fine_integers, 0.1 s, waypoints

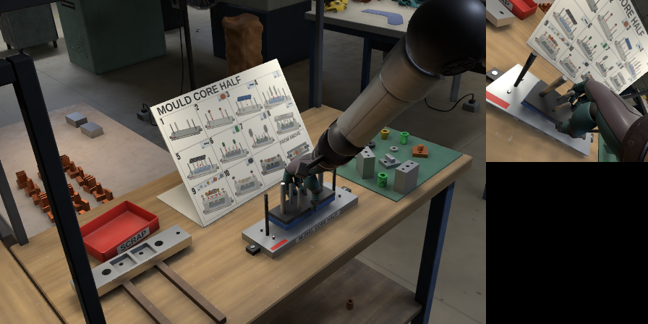R 493 303 55, 4 -9 -100, 98 20 2, 50, tips 15 14 125, 21 79 126, 4 79 126, -12 75 121, -27 87 110. Base. Camera -263 855 702, 76 -41 -50, -50 -87 -6
49319,30256,5517,19265,23683,-636,5024,1526,1407,12453,2063,7919,12551,425,7945,12571,-1214,7534,12098,-2724,8744,10975,0,0,0

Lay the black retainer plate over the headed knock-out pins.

49314,30256,5421,19363,23742,-627,5908,1505,812,12437,2060,8484,12549,400,8505,12586,-1215,8139,12086,-2724,9244,10775,-5,-15,1
